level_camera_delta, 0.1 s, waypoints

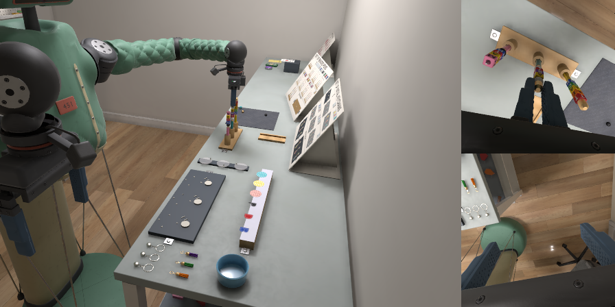R -244 335 386, 0 100 0, -23 0 -97, 110. L 33 492 1333, 0 100 0, 2 0 100, 11. Base. Camera 1526, 2 48 87, 100 -4 0

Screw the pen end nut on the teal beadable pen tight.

R500500500500500500500 L500499500500501500510 B500500500
